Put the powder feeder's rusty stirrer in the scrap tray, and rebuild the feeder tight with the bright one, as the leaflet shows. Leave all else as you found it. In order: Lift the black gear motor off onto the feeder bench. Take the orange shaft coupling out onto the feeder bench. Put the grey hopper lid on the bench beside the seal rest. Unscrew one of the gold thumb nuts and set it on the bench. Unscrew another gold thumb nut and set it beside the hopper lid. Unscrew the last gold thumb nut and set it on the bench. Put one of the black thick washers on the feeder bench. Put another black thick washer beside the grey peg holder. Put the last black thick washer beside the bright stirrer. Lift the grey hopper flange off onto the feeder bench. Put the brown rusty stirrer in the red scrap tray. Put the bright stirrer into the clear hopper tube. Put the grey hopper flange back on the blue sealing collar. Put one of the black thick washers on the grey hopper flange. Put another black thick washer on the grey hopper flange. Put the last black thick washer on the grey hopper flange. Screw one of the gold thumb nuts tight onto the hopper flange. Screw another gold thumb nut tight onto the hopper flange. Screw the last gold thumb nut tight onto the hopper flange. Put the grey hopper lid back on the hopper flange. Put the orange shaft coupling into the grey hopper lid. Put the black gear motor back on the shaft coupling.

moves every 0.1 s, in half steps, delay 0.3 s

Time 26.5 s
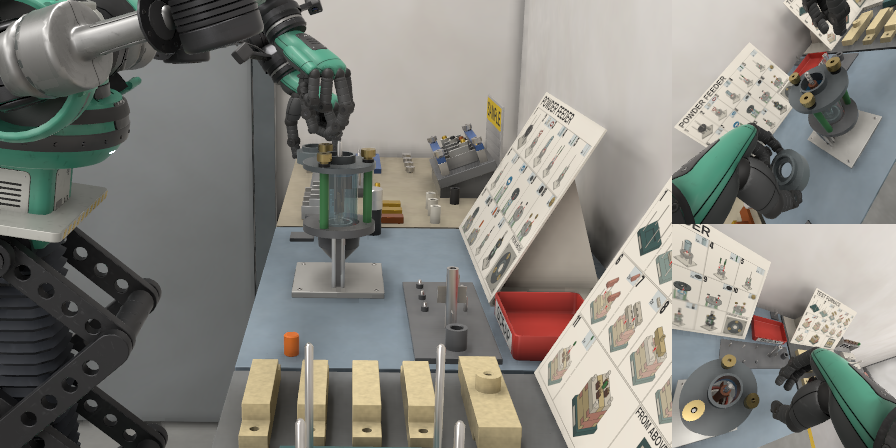C515 R491555589500600499581500441021t515529624i523565625m506566625r490540566l479539559e462512517 L486579640500600500408500540034t515487624i514421625m506455563r490457556l478459551e420536721

R498520501e497490502 L490596513500496500500
L494582512502496499500
L496568508
L498554504499498498500
L500542500
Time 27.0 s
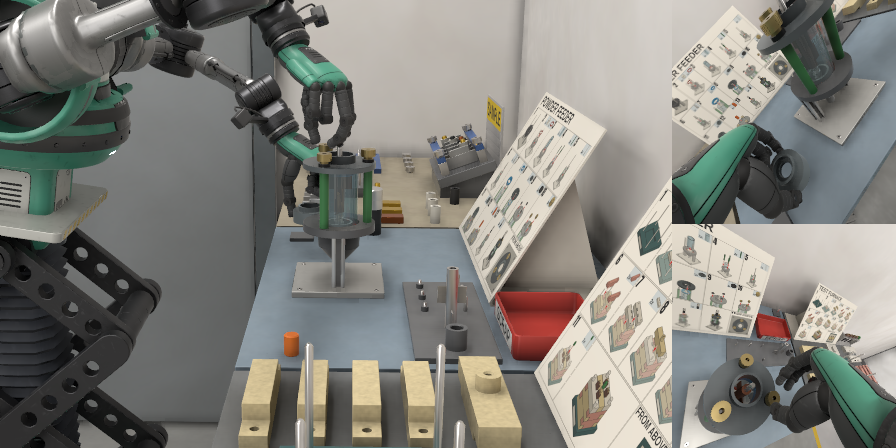C515 R492561593500600500578499438023t515528624i523565625m506566625r490540566l479539560e462505525 L484606644499600500406499535034t515487624i514421625m506455563r490457556l478459551e415541723

L500534500
R500500500 L500518500
hold
hold
R494510489t500501500e494490492 Lt504458487i507545484
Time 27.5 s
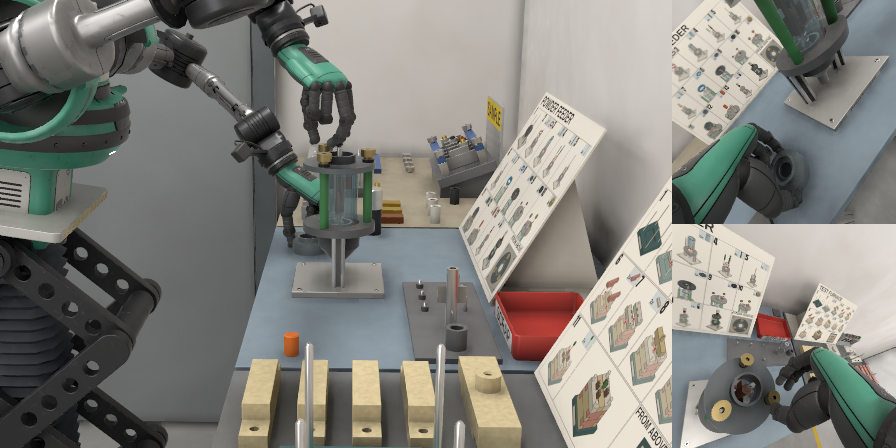C515 R492561593500600500579500438023t515528624i523565625m506566625r490540566l479539560e462505525 L484618645500600500406500534034t515487624i514421625m506455563r490457556l478459551e416545722

R487520480e488480484 Lt501480497i503522496
R483524475e485476484 Lt500501500i500499500
R483522478e485476484
R477512493e490482497 Lt500501500i500498500
R477502513 Lt500501500i500499500
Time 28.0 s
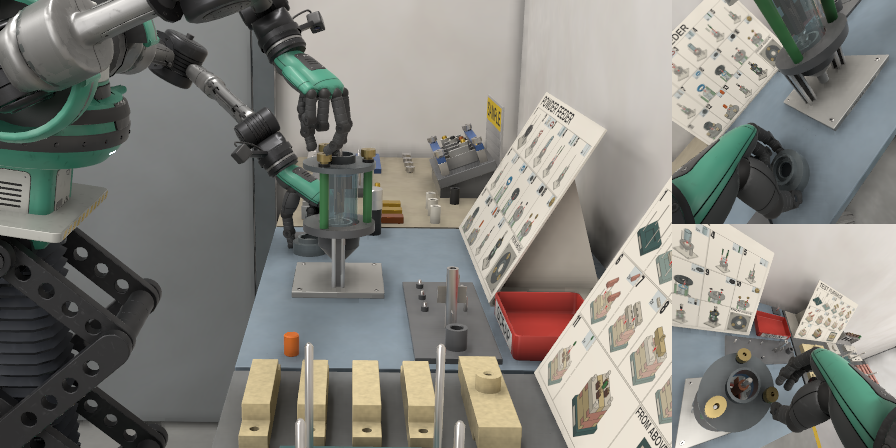C515 R490564591500600500579500438022t515528624i523565625m506566625r490540566l479539560e461503523 L484618645500600500406500534035t515488624i514421625m506455563r490457556l478459551e416545722

R509500547 Lt500503500i500497500
R545502564 L500496500t500508499i500491500m500501505r500500503l500500503
R561502538 L501484502t500507500i500490501m500500506r500501504l500501503
R551500490i501495499 L501466504t500504500i501495500m500500506r500502507l501502506
R508498445m500497500e486496440 L500446503i501501500m500500506l500501504
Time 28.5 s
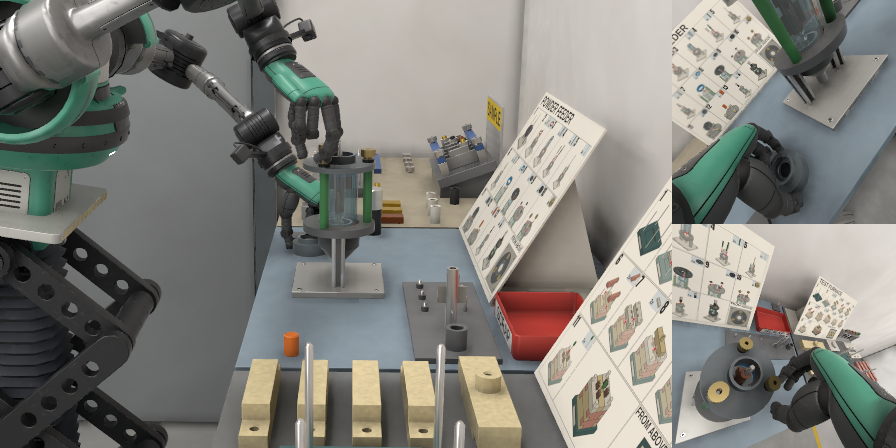C515 R489566593501600499578499438026t515528624i523572626m506566625r490540566l479539560e460500525 L483618644500600500406500534040t515491624i514416625m506455563r490457556l478459551e416546722

R464500429e477488432 L499434498t500499500m500501505r500500503l500500503
R440500460500500500500 L499440496i500502500r500500502l500500502
R445500505t491509499 L498456497t500499500r500500502
R492498555t497505499 L500478497m500500501
R540502573t499501500 Ll500500501
